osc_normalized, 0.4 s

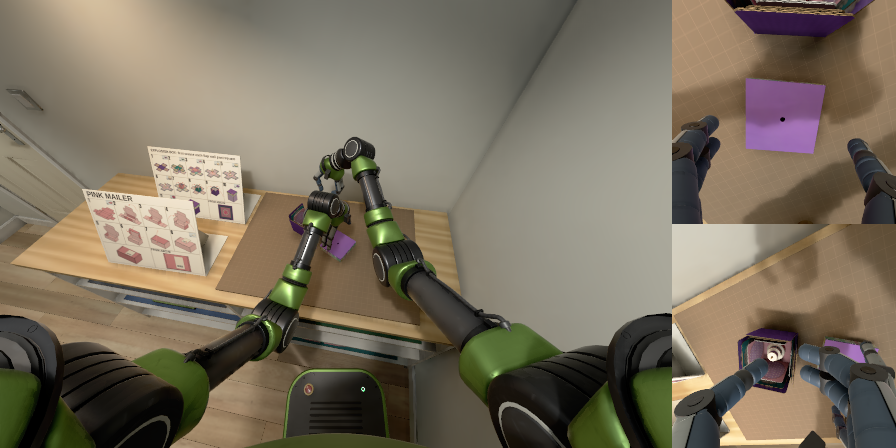R 745 29 208, 9 19 -98, -42 -88 -21, 30, tips 0 -24 145, 12 23 147, -12 23 147. L 618 -14 103, 0 0 -100, 79 -62 0, 126, tips 0 72 145, 12 -71 147, -12 -71 147. Base. Head 0 52. Camera 110 -8 807, 62 0 -79, 0 -100 0

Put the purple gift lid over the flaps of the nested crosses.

[0.003, 0.019, -0.003, 0.000, 0.000, 0.000, 0.53, 0.000, 0.000, 0.000, 0.000, 0.000, 0.000, 0.000, 0.000, 0.000, 0.003, 0.017, -0.002, 0.000, 0.000, 0.000, -1.00, 0.000, 0.000, 0.000, 0.000, 0.000, 0.000, 0.000, 0.000, 0.000, 0.002, -0.015, 0.005, 0.000, 0.000]
